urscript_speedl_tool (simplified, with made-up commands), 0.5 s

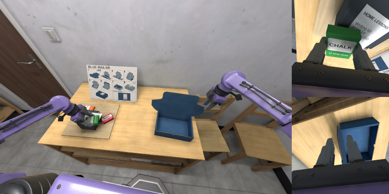R 369 515 389, -13 99 2, -19 0 -98, 30. L -355 613 348, 36 93 7, -21 0 98, 59. Base. Head 9 48. Camera 734, 0 74 67, 100 0 0

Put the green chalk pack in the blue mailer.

right: speedl(in_tool([0.000, 0.000, 0.000, 0.00, 0.00, 0.00]), a=5)
right: rq_move(173)
left: speedl(in_tool([-0.246, -0.066, 0.101, -0.22, 0.01, -0.50]), a=5)
left: rq_move(99)
set_base([0.000, 0.000, 0.000])
set_head([0.00, 0.00])
